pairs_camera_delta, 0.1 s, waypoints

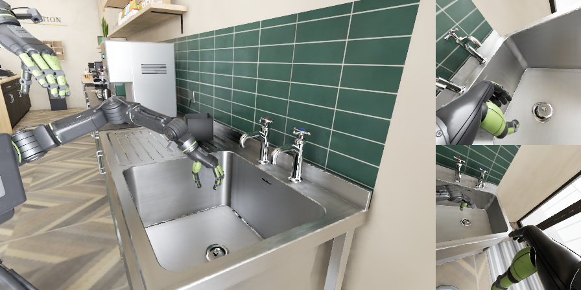R -399 -126 568, -2 95 32, 96 11 -27, 96, tips 15 -12 123, 21 106 124, 4 106 125, -13 107 122, -28 104 102. L -37 141 872, 3 95 30, -99 -2 16, 43, tips 15 -18 124, 21 -75 125, 4 -76 125, -12 -76 122, -27 -78 109. Camera 677, 1 -95 -32

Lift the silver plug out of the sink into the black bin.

R: position x=+0 y=+0 z=+0 rotation rx=+0.0 ry=+0.0 rz=-0.1 | L: position x=+4 y=+23 z=+0 rotation rx=-0.9 ry=-0.1 rz=+0.1 grip=+1 thumb thumb_x=+0 thumb_y=+0 thumb_z=+0 index index_x=+0 index_y=-1 index_z=+0 middle middle_x=+0 middle_y=+0 middle_z=+0 ring ring_x=-1 ring_y=+0 ring_z=+0 little little_x=+0 little_y=+0 little_z=+0
